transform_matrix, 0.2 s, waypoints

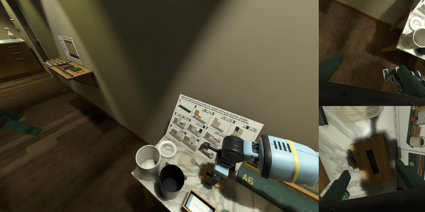R 422 -226 50, 0 0 -100, 89 -46 0, 91. L 343 421 393, 39 -15 -91, -34 -94 0, 110. Base. Camera 165 10 632, 78 9 -62, 12 -99 0
right matrix: 0.458 0.889 0.004 0.422 0.889 -0.459 0.004 -0.226 0.005 0.001 -1.000 0.050; gripper: 0.091
left matrix: 0.853 -0.345 0.392 0.343 -0.311 -0.939 -0.149 0.421 0.420 0.005 -0.908 0.393; gripper: 0.110
base: 0.000 0.000 0.000

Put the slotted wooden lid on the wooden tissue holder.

right matrix: 0.405 0.914 0.012 0.424 0.914 -0.405 0.005 -0.228 0.010 0.009 -1.000 0.041
left matrix: 0.854 -0.336 0.397 0.344 -0.300 -0.942 -0.151 0.421 0.425 0.009 -0.905 0.393
